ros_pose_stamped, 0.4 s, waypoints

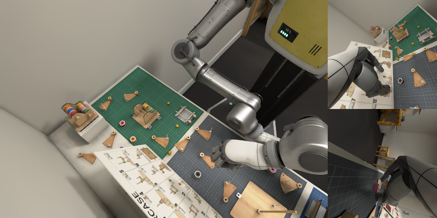R 370 266 26, 34 76 -54, -91 41 0, 20, tips 15 26 134, 17 76 135, 7 47 80, -11 44 71. L 569 160 173, 24 3 -97, -59 80 -12, 24, tips 14 -23 134, 16 -79 135, 7 -47 80, -11 -44 72. Base. Camera 773 181 737, -24 -43 -87, -84 55 -4
right_pose: {position: {x: 0.3695, y: 0.2658, z: 0.0260}, orientation: {x: -0.477, y: 0.738, z: 0.259, w: 0.401}}
right_gripper: {position: 0.0195}
right_thumb: {thumb_x: 0.0146, thumb_y: 0.0259, thumb_z: 0.1337}
right_index: {index_x: 0.0165, index_y: 0.0765, index_z: 0.1350}
right_middle: {middle_x: 0.0067, middle_y: 0.0468, middle_z: 0.0798}
right_ring: {ring_x: -0.0109, ring_y: 0.0437, ring_z: 0.0709}
left_pose: {position: {x: 0.5688, y: 0.1605, z: 0.1729}, orientation: {x: -0.315, y: 0.941, z: -0.022, w: 0.119}}
left_gripper: {position: 0.0236}
left_thumb: {thumb_x: 0.0140, thumb_y: -0.0229, thumb_z: 0.1341}
left_index: {index_x: 0.0161, index_y: -0.0787, index_z: 0.1351}
left_middle: {middle_x: 0.0066, middle_y: -0.0468, middle_z: 0.0800}
left_ring: {ring_x: -0.0109, ring_y: -0.0436, ring_z: 0.0719}
base: {forward: 0.0000, left: 0.0000, turn_left: 0.000}

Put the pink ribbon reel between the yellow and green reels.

right_pose: {position: {x: 0.3723, y: 0.2712, z: 0.0162}, orientation: {x: -0.473, y: 0.740, z: 0.257, w: 0.402}}
right_gripper: {position: 0.0157}
right_thumb: {thumb_x: 0.0145, thumb_y: 0.0283, thumb_z: 0.1337}
right_index: {index_x: 0.0165, index_y: 0.0740, index_z: 0.1350}
right_middle: {middle_x: 0.0067, middle_y: 0.0468, middle_z: 0.0778}
right_ring: {ring_x: -0.0109, ring_y: 0.0436, ring_z: 0.0690}
left_pose: {position: {x: 0.5688, y: 0.1602, z: 0.1729}, orientation: {x: -0.312, y: 0.942, z: -0.019, w: 0.120}}
left_gripper: {position: 0.0243}
left_thumb: {thumb_x: 0.0143, thumb_y: -0.0229, thumb_z: 0.1341}
left_index: {index_x: 0.0159, index_y: -0.0782, index_z: 0.1350}
left_middle: {middle_x: 0.0062, middle_y: -0.0472, middle_z: 0.0798}
left_ring: {ring_x: -0.0110, ring_y: -0.0436, ring_z: 0.0718}
base: {forward: 0.0000, left: -0.0001, turn_left: -0.001}
